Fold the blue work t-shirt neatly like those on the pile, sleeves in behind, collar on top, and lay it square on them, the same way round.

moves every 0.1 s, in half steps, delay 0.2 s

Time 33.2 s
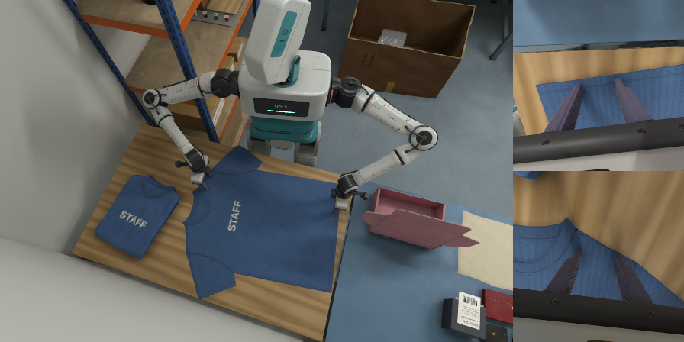C566 R418849391500600500520500598058e376763451 L570849359500600500481500402050e629744385

hold
hold
L501506502
R499504503501500502493 L501506502501500502494
hold
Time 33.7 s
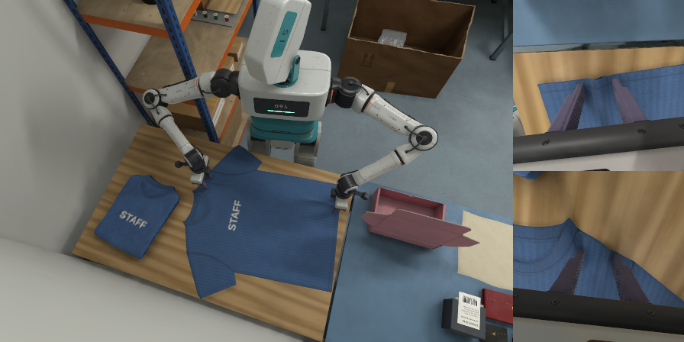C566 R418849391501600500520500598051e376763451 L570849359500600500480500402050e629744385

L501504502
hold
R499506503502500499494 L501506502502500499493
hold
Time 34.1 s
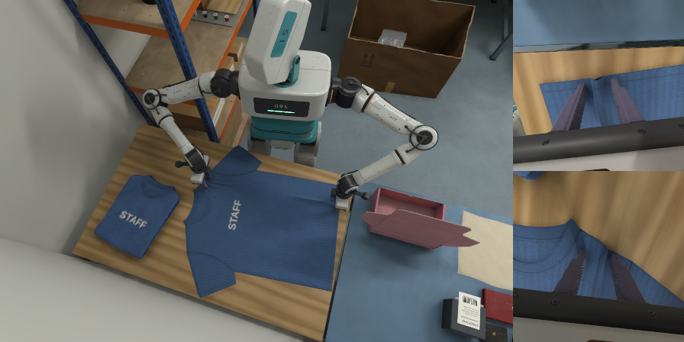C566 R418849391500600500520500598044e376763451 L570849359499600500480500402044e630744386

R498506501500500500493 L501506502500500500494
hold
R499504503503500501493 L501506502500498500493
hold
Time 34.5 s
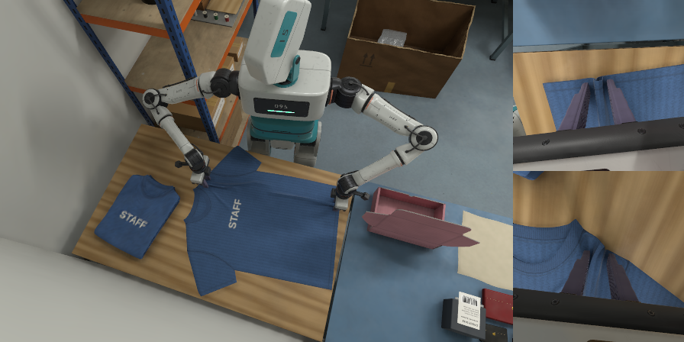C566 R418849391500600499520500598031e376763451 L570849359499600500480500402032e630744386

R498506501500500500494 L501506502502500499493
hold
R498506501501500502493 L501506502500500500494
hold
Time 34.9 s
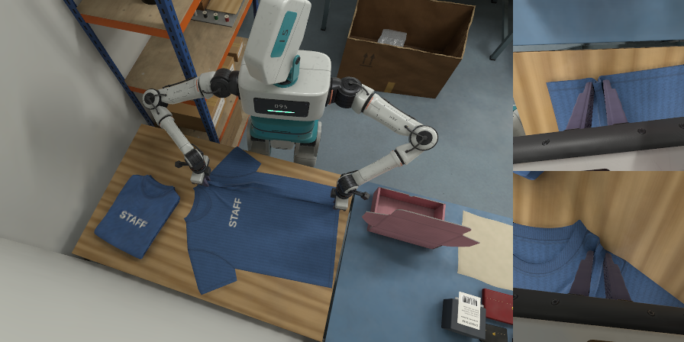C566 R418849391500600500519500598019e376763451 L570849359500600500481500402018e629745386

R499506503502500499496 L501506502500500500495
hold
R499506503503500501495
hold
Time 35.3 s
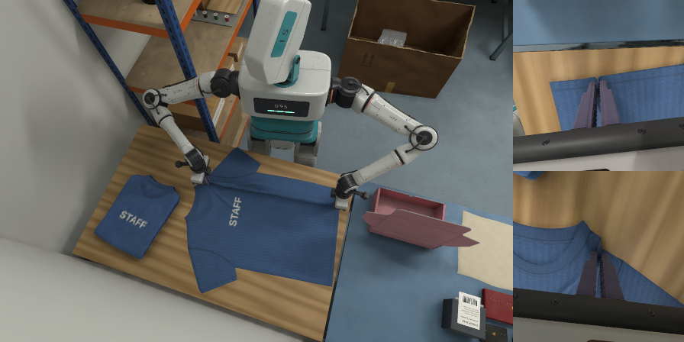C566 R417849391500600499519500598007e376763451 L570849359500600499481499402007e630745386

hold
R499506503500502500500
hold
hold
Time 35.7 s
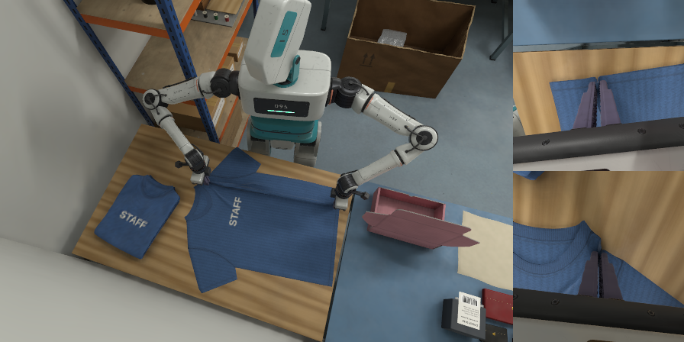C566 R417849391500600500519500598004e376763450 L570849359500600499481499402007e630745386

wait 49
R498502501 L503502501
R498492497 L502492496
R497480492 L499482491502500499495
R496470486 L498472485
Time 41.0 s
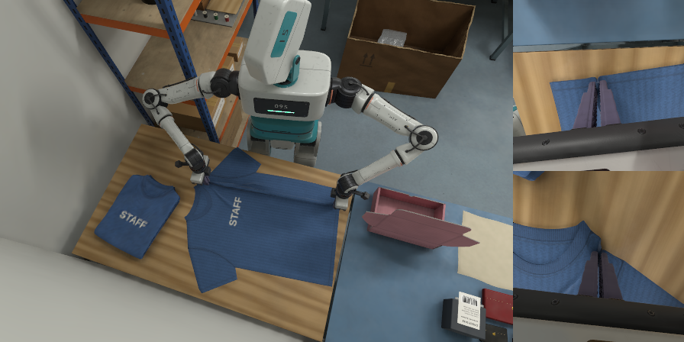C566 R417849391500600500520500598004e376763451 L570849359500600500481499402006e630744386

R497466483 L497466483
R496464482 L498462482
R495462480 L497460480
R493460478 L496460479
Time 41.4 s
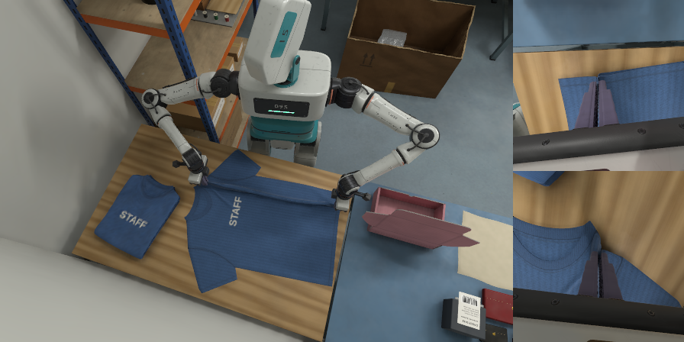C566 R417842388500600500520500598004e376762450 L569843356500600500481500402004e630742386

R494458475 L496458474
R495456473 L495456473
R494456471 L495456470
R493456469500498500500 L494456468e488478489
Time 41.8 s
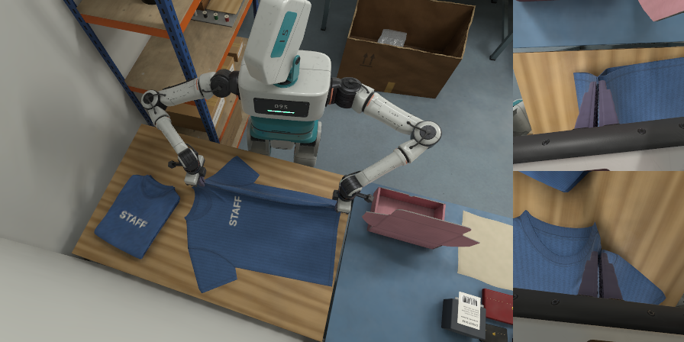C566 R415833383500600500520500598004e376761447 L568833351500600500481500402004e630739386

R492454468 L493454466e489474490
R492456465 L495456465
R491456463 L494456464
R489456460 L493456459
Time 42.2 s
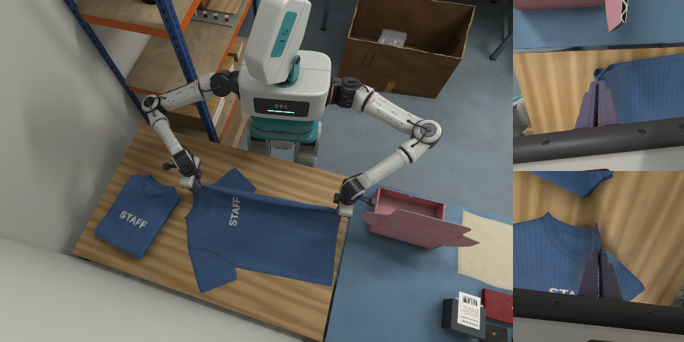C566 R414823376500600500519500598004e377763442 L567823344500600500481500402004e628735384

R491458459 L492458458
R492458458e509486457 L491458456
R491460456e505472459 L491460456
R490462454e507470458 L493462455
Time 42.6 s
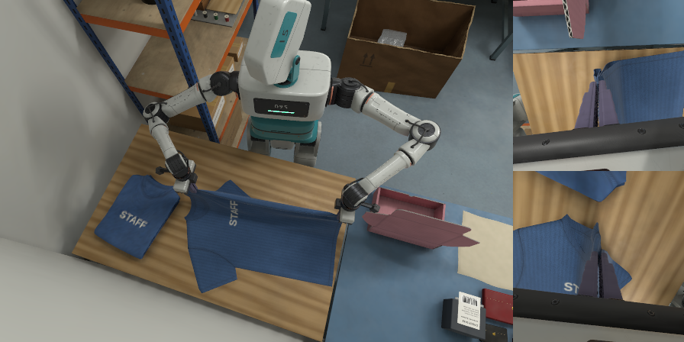C566 R412813367501600500519500598004e379764433 L565813335500600501481501402004e624731381

R490464454e506468464 L493464455
R488464454e507464462 L492464453
R489466453e512472459 L491466451
R490468454e513472461 L489468453
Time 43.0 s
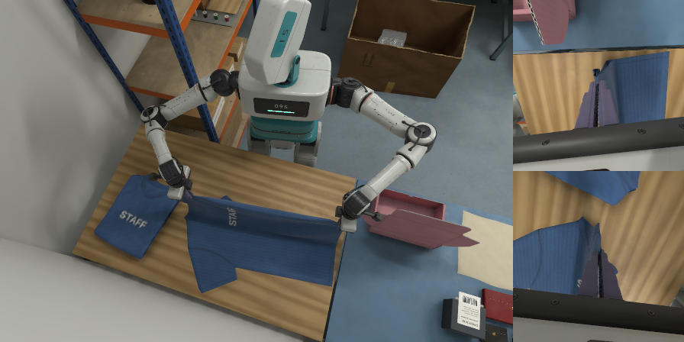C566 R410805357500600501519499598004e380758424 L564805325500600501481501402004e619728376

R490470454e514472463 L489472453
R490472454e516472464 L490474454
R490476454e517472466 L493474455
R490478457e518474465 L494478457
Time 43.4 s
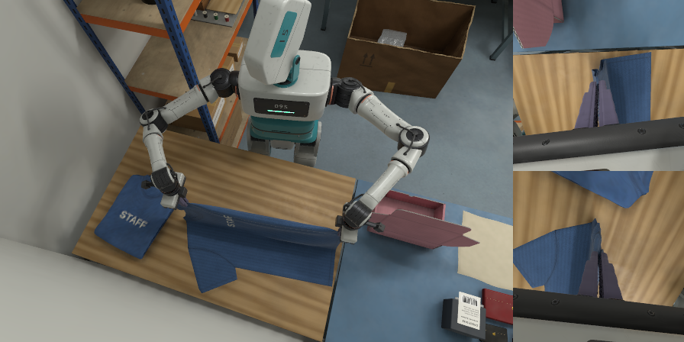C566 R408798346500600501519499598004e383751415 L561798314500600501481501402004e611726372

R491478459 L492480458
R492480460 L492482460
R491484463499500503500 L494484464
R493486466 L493486466
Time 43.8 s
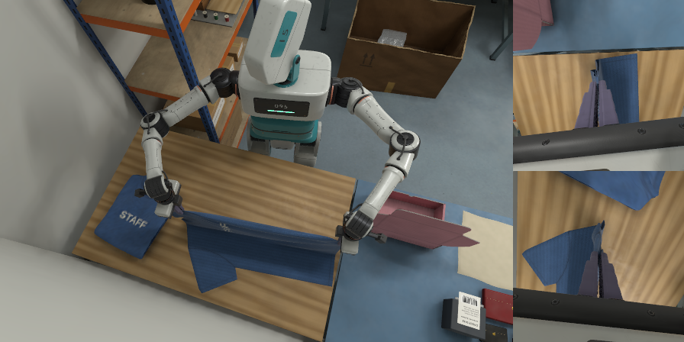C566 R406793337501600501519499598004e388746408 L560793305500600501481501402004e603725367

R495488473 L495488473
R495492484 L498492485
hold
R500500500 L502500499
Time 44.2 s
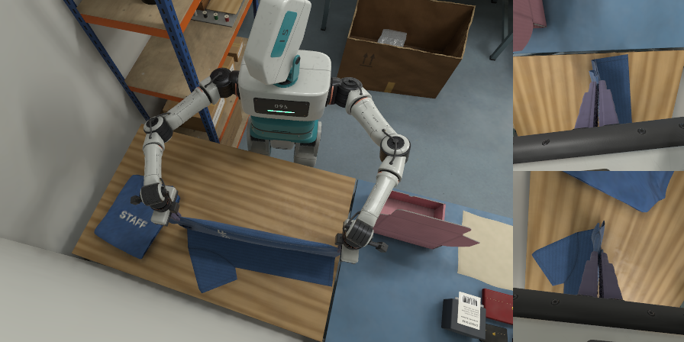C566 R405790330500600501519499598004e393744401 L558790298500600501481501402004e595725364

hold
hold
hold
hold
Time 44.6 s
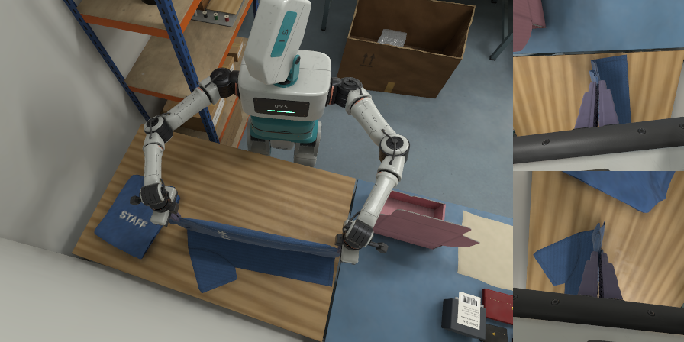C566 R405790330499600500519500598004e393743401 L558790298500600500481500402004e594725364

hold
hold
hold
hold
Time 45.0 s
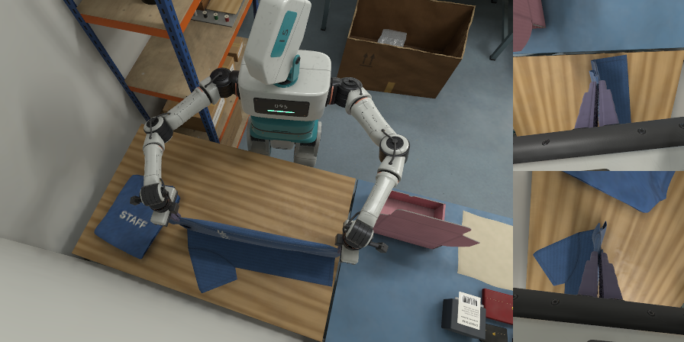C566 R405790330499600500519500598004e393743401 L558790298500600500481500402004e594725364

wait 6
R501502506 L500502504
R502506511 L502506511
R502508515e487494513 L504506514
R503508517e486490516 L505508516
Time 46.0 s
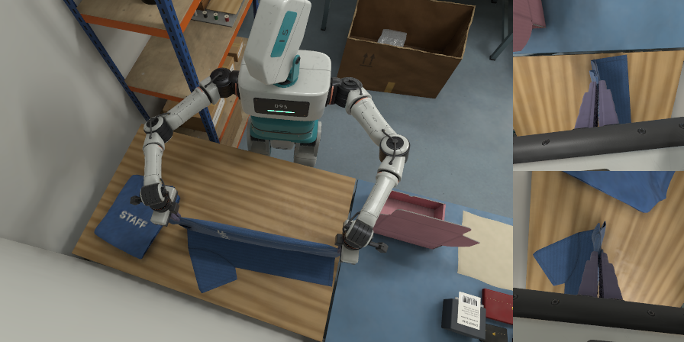C566 R405790330499600500519500598004e392744401 L558790298500600500481500402004e595725364

R503508517 L504510518
R504510518 L504510518
R503512520 L503512520
R504512521 L504512521
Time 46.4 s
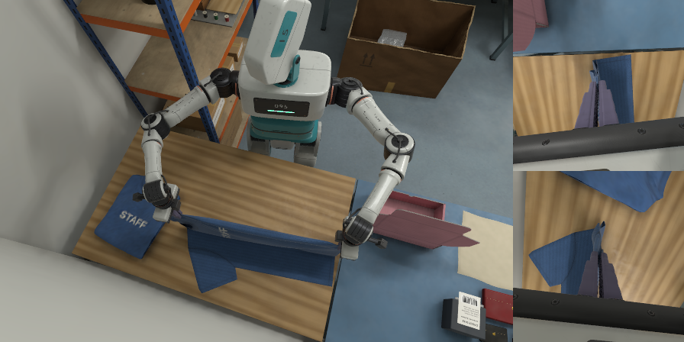C566 R405792334499600500519500598004e390743405 L559792302500600500481500402004e599725366

R505514523 L505512523
R505514523499500498500 L507514522500500500500
R505516523497500499500 L505516523
R503516524 L506516525498500501500
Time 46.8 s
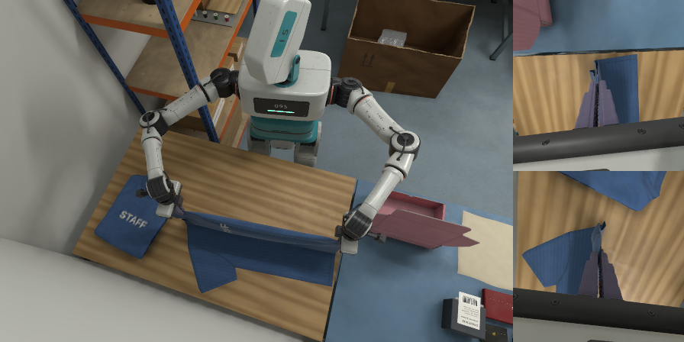C566 R406795338499600500519500598004e387745409 L560795306500600500481500402004e604725368

R504518526 L507518526
R505518527500500500500 L506518525
R504520526498500501500 L505520527499500498500
R505522527 L505522527497500499500
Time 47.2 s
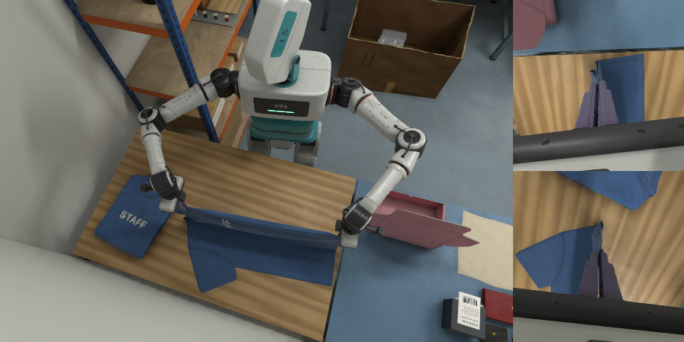C566 R407799344499600499519501598004e383747414 L561799312499600499481499402004e609726370

R506522529497500499500 L505522527
R505522527 L508524528498500501500
R505526530497500499500 L506526529
R506526529 L506526529497500499500
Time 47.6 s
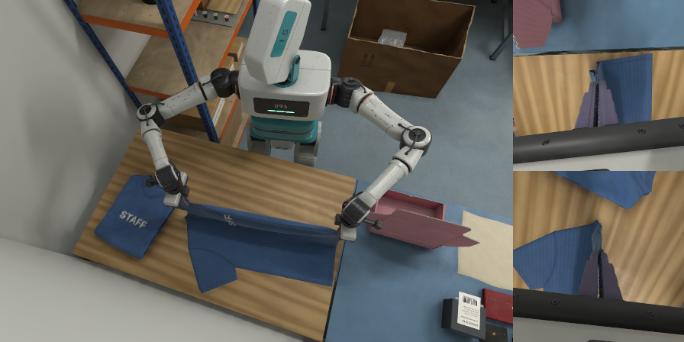C566 R409804350499600497519503598004e380748420 L562803318500600497481497402004e614728373

R506526529498500501500 L506526529496500500500
R505528530497500502500 L507528531e523506518
R506530529496500500500 L507530531497500502500e521504518
R505530530496500500500 L506528529496500500500
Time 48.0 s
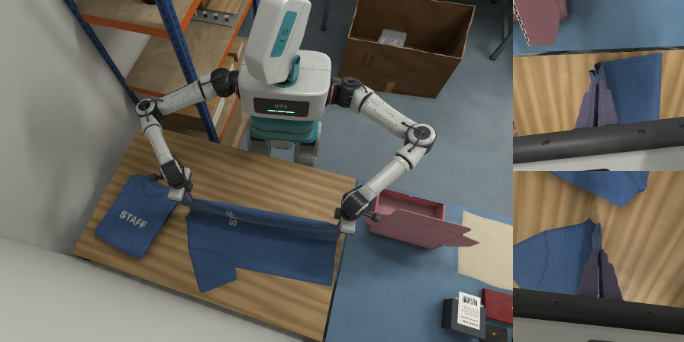C566 R410809356499600495519505598004e378749427 L564809324499600495481495402004e620730377

R505530530496500500500 L506530529496500500500
R506530529496500500500 L506530529496500500500
R506530529496500500500 L507532531496500500500
R506532529496500500500 L506532529496500500500
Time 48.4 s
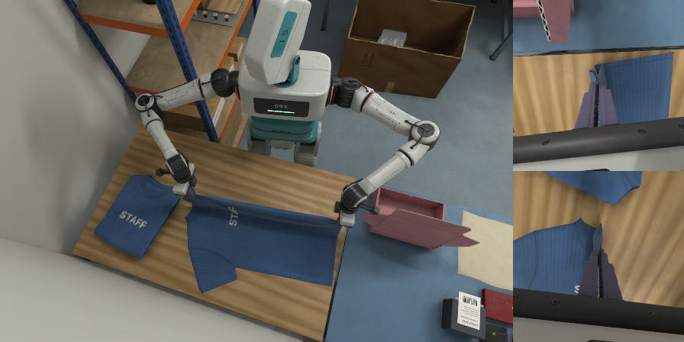C566 R411816363498600492519509598004e376750434 L565816331498600492481492402004e624732381

R505532530496500500500 L505532527496500500500
R506532529496500500500 L506532529496500500500
R505532527496500500500 L506532529494500501500
R505532527494500501500 L505532527494500501500
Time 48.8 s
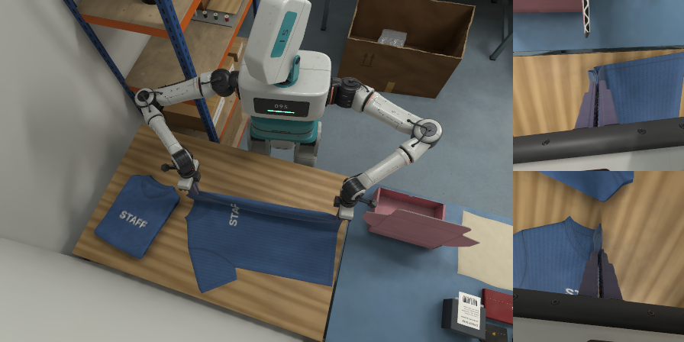C566 R412823369497599488519512597004e374750441 L566823337498599488481488403004e628735384

R505532527494500501500 L506532525496500500500
R504532526496500500500 L506532525496500500500
R504530526496500500500 L506532525494500501500
R506530525494500501500 L506530525494500501500
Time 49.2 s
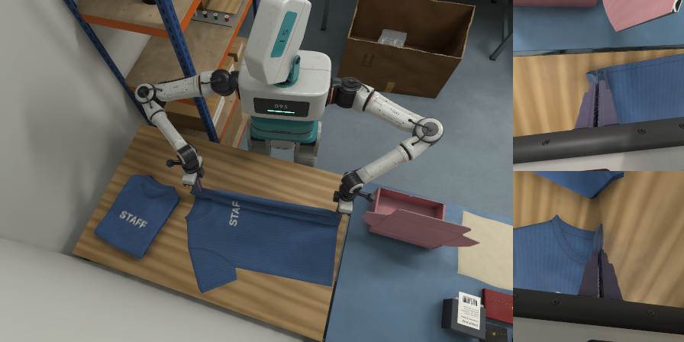C566 R414830376497599484519516597004e374750447 L567830343497599484481484403004e631738388

R505530523494500501500 L506530525494500501500
R502530522496500500500 L504528521
R504528521496500500500 L504528521496500500500
R503526520496500500500 L505528520496500500500
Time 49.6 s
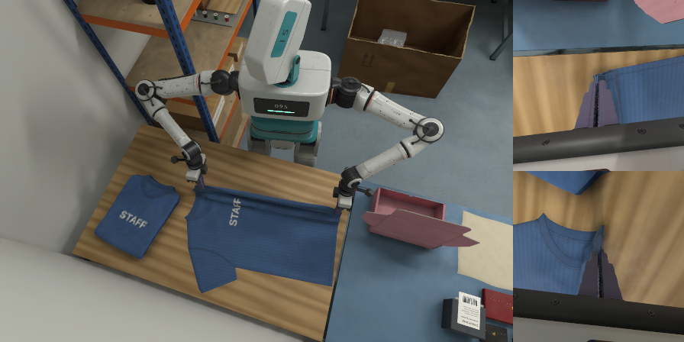C566 R415837381496598480519520596004e374749451 L569837349497598480481480404004e634741391

R504524518496500500500 L504524518494502501500
R503524517496500500500 L503522517
R502522515496500500500 L503522517496500500500
R501518513496500500500 L503520512
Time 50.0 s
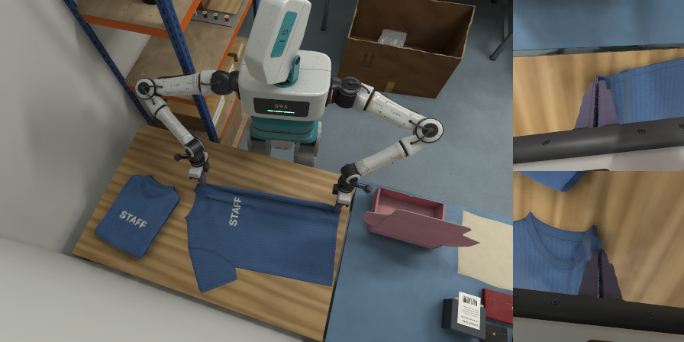C566 R416843385496597477519523595004e373749454 L569843353496597477481476405004e635744393

R501510509 L501512506
hold
hold
hold
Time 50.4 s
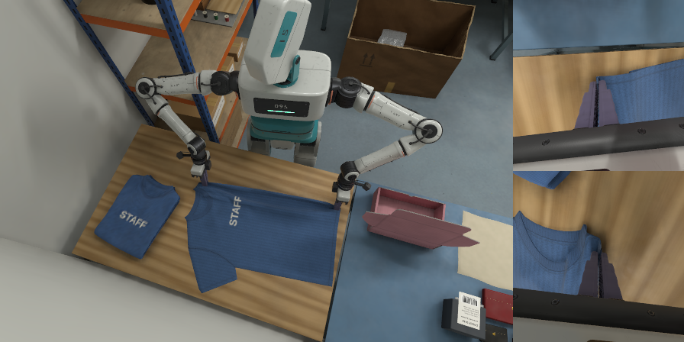C566 R416847388495597474519526595004e374749455 L570847356495597475481475405004e636746394

R501500502500500500512 L502500503500500500512
R501500506500500500524 L503500508500500500524
R503500512 L503498512
R504498514500500500536 L504496514500500500536
R503496512 L503496512
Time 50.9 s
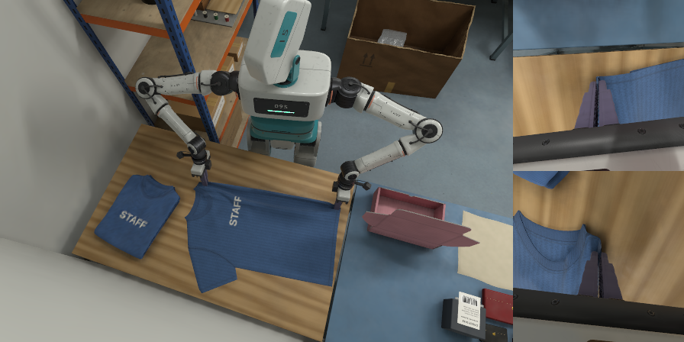C566 R416847389496597475519526595004e374749455 L570847357495597475481475405004e636746395

R502494511500500500509 L502496511500500500512
R501492509 L501492509
R500488507500500500506 L500488507500500500506
R501480502 L501480502
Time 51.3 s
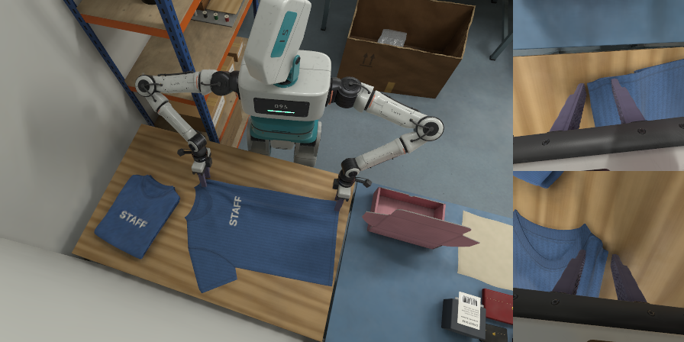C566 R417846392496597475519526595046e373747457 L571846359495597475481475405046e637746397

R500470496500500500506 L500470496500500500506
R497460488 L497458488
R496454479500500500506 L496454479500500500506
R494458468 L493460466
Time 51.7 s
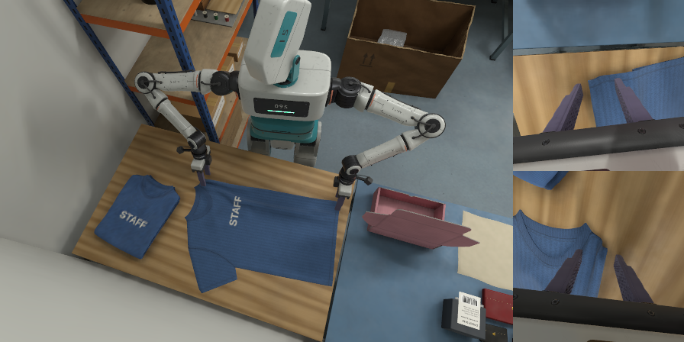C566 R417842392496597475519526595058e374745459 L571842360495597475481474405058e639745399

R492468460 L492468460
R495484473 L493482474
hold
R500498500500500500500 L500500500
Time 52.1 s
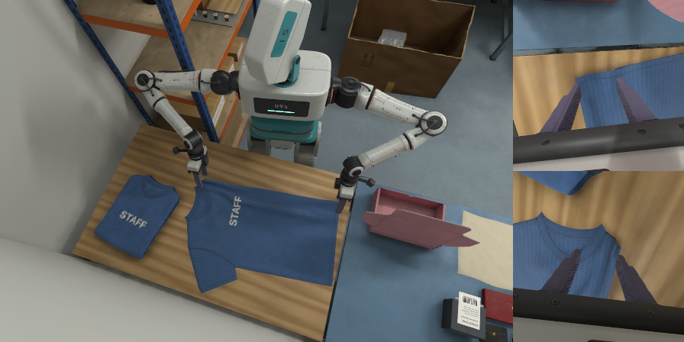C566 R416833386496597475519526595064e373745458 L570833353495597475481475405064e638742398

hold
hold
R496500482502500499500 L496498482
R493498462503500501500 L491496463503500501500
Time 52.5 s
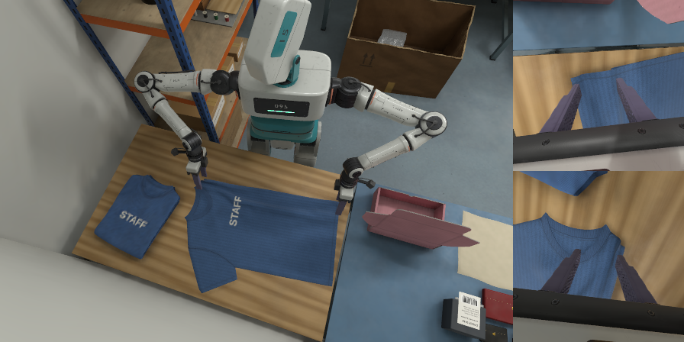C566 R415832385496597475519525595064e373745458 L569832352495597475481475405064e638742397

R491498451504500500500 L489498453504500500500
R491496447504500500500 L489498448504500500500
R491496444504500500500 L487496445504500500500e466482457
R489498441504500500500 L486498443506500499500e461486453
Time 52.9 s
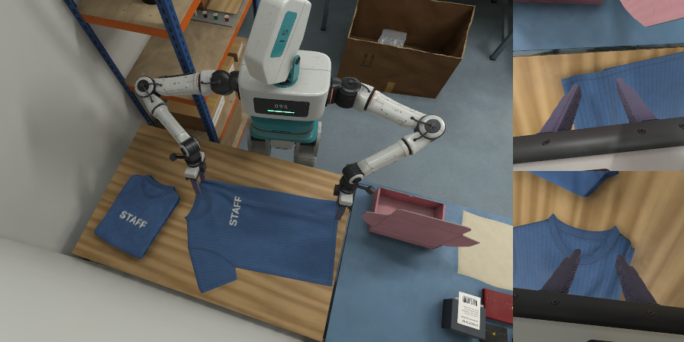C566 R414832378496597477519523595064e373748452 L568832346495597477481476405064e635741392

R488502439504500500500 L485500439506500499500e461496456
R490504438506500499500 L486502440504500500500e460498459
R490502438506500499500 L486502440504500500500
R489506441504500500500 L486508440506500499500
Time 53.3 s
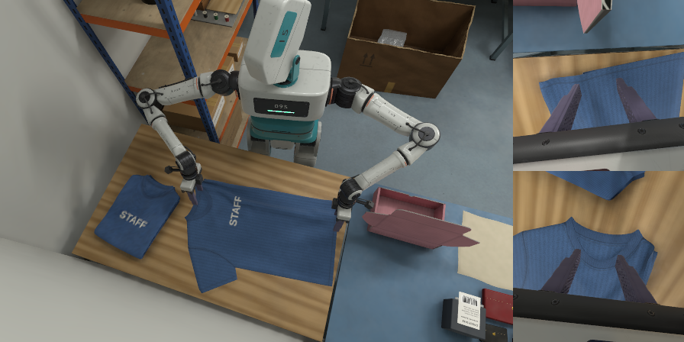C566 R412832365497598481519519596064e375754441 L565831333496598482481481404064e627739383

R490510443504500500500 L486510443506500499500
R488510444506500501500 L487510445504500500500
R491512447506500501500 L490514450504500500500
R492516453506500499500 L491516451504500500500
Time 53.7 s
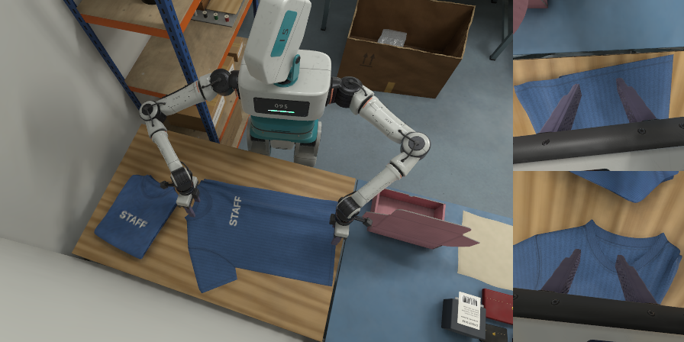C566 R410833352498599486519514597064e379758428 L562833320497599487481486403064e618740374

R492520458506500499500 L491518456505500497500
R492520460504500500500 L492518460505500497500
R494520464504500500500 L492520465504500500500
R494522468504500500500 L494522468504500500500
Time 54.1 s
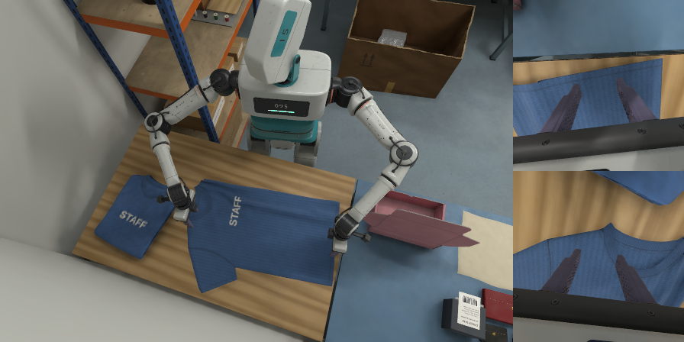C566 R408836341499600492519508598064e385761417 L560836309498600492481491402064e608743368

R495524473504500500500 L495524473504500500500
R497524476504500500500 L495524477503500498500
R497522480504500500500 L497522480503500498500
R497520483503500501500 L498522482503500498500
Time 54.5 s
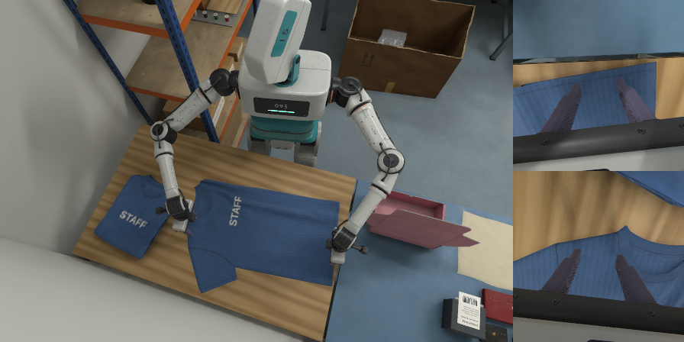C566 R406841334500600496519504598064e391764409 L558841302499600496481496402064e598748363

R497520488503500501500 L499520487504500500500
R499518491503500501500 L497518492
R500510496 L499510494
hold
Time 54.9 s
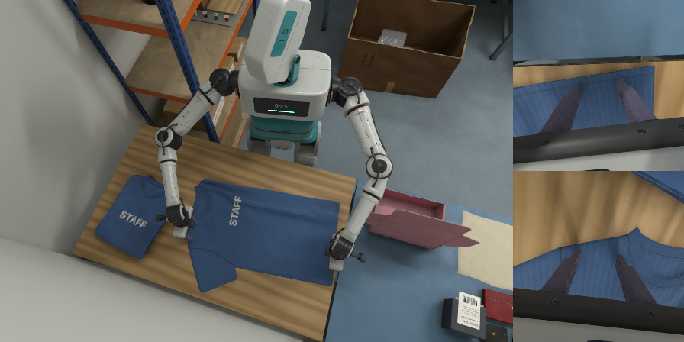C566 R406846330500600499519501598064e396765404 L557846299500600500481500402064e590753361

hold
L500500500
R500504500 L502502499
R500506500 L500506500
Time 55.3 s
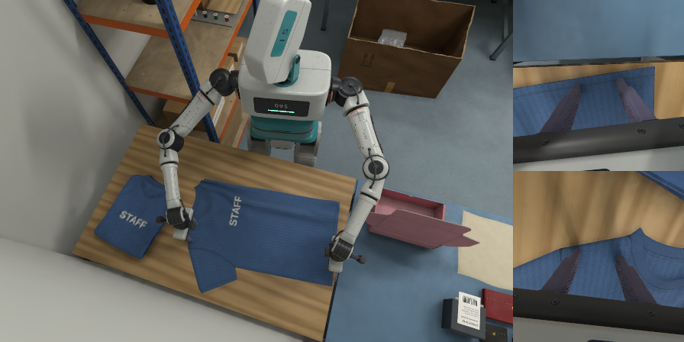C566 R406847329500600500519500598064e397766403 L557847298500600500481500402064e588754361

R500506500 L500508500
R500506500 L500506500
R500506500 L500506500
R500506500 L500506500
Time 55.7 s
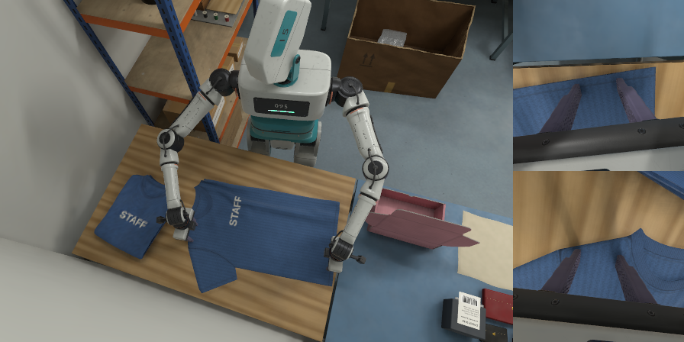C566 R406848329500600500519500598064e397766403 L557848298500600500481500402064e588754361

R500506500 L500506500
R500508500 L500506500
L500506500
R500508500
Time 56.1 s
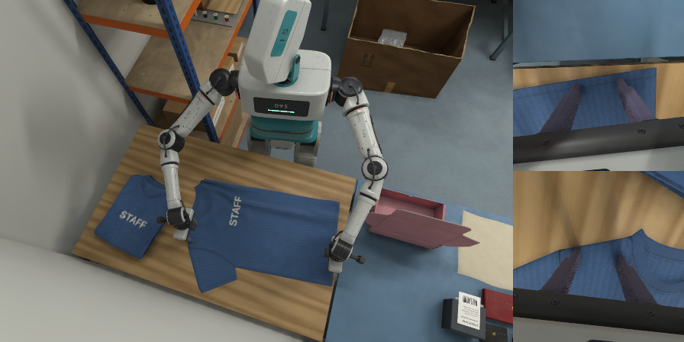C566 R406849329500600500519500598064e397767402 L557849298500600500481500402064e588755361

hold
L500508500
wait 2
R500508500500500500490 L500506500500500500490
R500508500500500500490 L500506500500500500490
R500508500500500500490 L500508500500500500490
hold
L500506500
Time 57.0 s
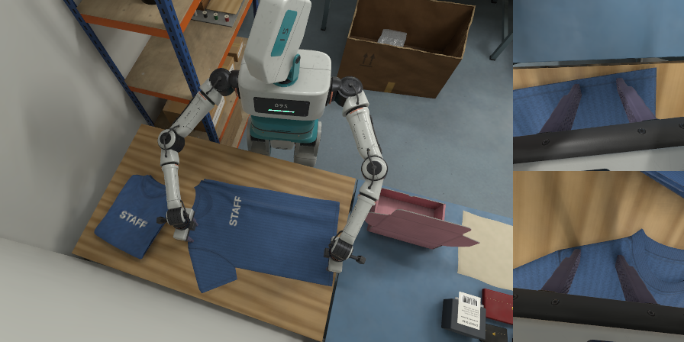C566 R406849329500600500519500598064e397767402 L557849298500600500481500402064e587755361

R500506500
R500508500500500500493 L500508500500500500492
hold
hold
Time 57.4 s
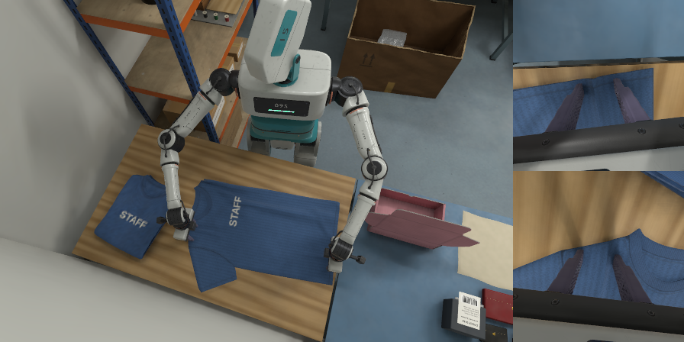C566 R406849329500600500519500598054e397767402 L557849298500600500481500402054e587755361

R500506500 L501506502
R500508500500500500492 L501506502502500499492
L500508500
hold
